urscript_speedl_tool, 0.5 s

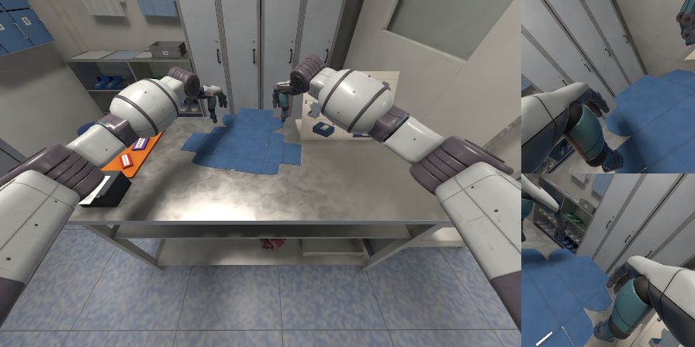R 88 393 740, -5 99 16, -23 -17 96, 80, tips 21 8 153, 30 109 155, 6 108 154. L -205 432 805, 7 98 21, -27 22 -94, 90, tips 22 -3 153, 30 -113 155, 6 -113 155. Base. Head 0 48. Camera 1331, 0 74 67, 100 0 0

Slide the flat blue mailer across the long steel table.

speedl(in_tool([0.024, 0.146, 0.155, -0.10, 0.02, -0.12]), a=5) # right
rq_move(83) # right
set_thumb([0.000, 0.000, 0.000]) # right
set_index([0.000, 0.000, 0.000]) # right
set_middle([0.000, 0.000, 0.000]) # right
speedl(in_tool([0.006, -0.133, 0.099, 0.02, 0.02, 0.06]), a=5) # left
rq_move(62) # left
set_thumb([0.000, 0.000, 0.000]) # left
set_index([0.000, 0.000, 0.000]) # left
set_middle([0.000, 0.000, 0.000]) # left
set_base([0.000, 0.000, 0.000])
set_head([0.00, 0.00])
